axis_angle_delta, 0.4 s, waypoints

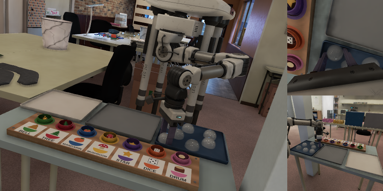R 672 212 18, 0 0 -100, -73 -69 -1, 50. Base. Camera 1405 417 411, -87 -38 -32, -45 88 17

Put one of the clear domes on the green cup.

position: 0.4 -0.7 2.4; gripper: 4.9
base: 0.0 0.0 0.0
